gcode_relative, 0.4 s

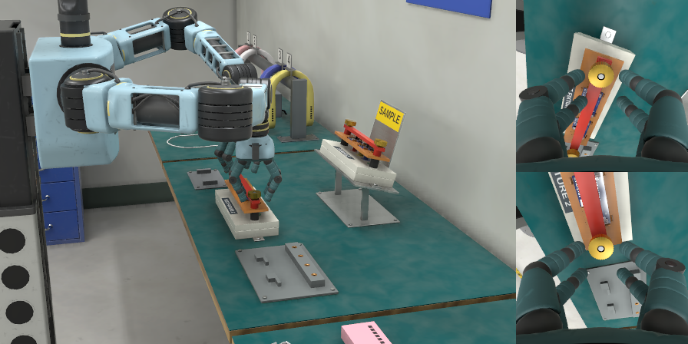R 410 -120 904, 0 0 -100, 98 -20 0, 38, tips 19 -27 131, 19 28 131, -19 27 131, -19 -27 131. L 418 70 903, 0 0 -100, 95 32 0, 38, tips 19 27 131, 19 -27 131, -19 -27 131, -19 27 131. Base. Camera 80 -1548 1436, 22 92 -31, 97 -23 0

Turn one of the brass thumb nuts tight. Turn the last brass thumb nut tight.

T1 G91 G1 X9.6 Y2.7 Z-1.5 A-0.1 B-0.1 C31.0 S38.2
T2 G91 G1 X0.3 Y0.3 Z0.2 A0.0 B0.0 C0.7 S37.9
